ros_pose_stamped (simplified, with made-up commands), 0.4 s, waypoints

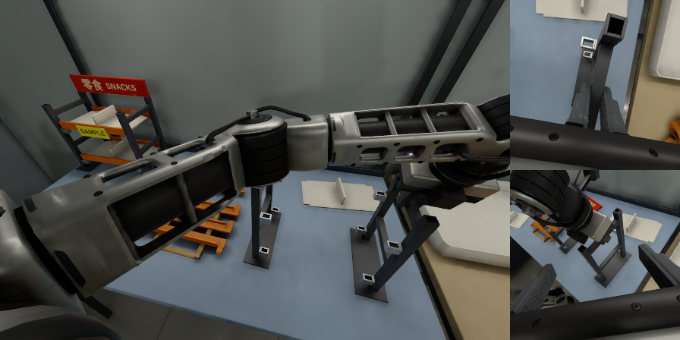R 412 -255 379, 39 73 -56, 85 -52 -8, 110. L 496 -130 237, 32 5 -95, 15 -99 0, 14. Base. Head 24 39. Camera 119 35 547, 70 32 -64, 41 -91 0
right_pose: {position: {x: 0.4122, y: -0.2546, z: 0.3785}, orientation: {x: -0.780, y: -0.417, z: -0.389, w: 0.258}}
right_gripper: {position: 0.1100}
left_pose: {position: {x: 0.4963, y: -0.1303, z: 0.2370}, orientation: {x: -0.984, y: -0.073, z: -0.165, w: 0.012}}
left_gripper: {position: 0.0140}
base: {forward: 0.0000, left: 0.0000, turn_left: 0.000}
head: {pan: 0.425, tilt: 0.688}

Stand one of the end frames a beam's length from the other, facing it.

right_pose: {position: {x: 0.4111, y: -0.2540, z: 0.3791}, orientation: {x: -0.780, y: -0.417, z: -0.390, w: 0.258}}
left_pose: {position: {x: 0.4943, y: -0.1297, z: 0.2460}, orientation: {x: -0.983, y: -0.072, z: -0.167, w: 0.012}}
left_gripper: {position: 0.0000}
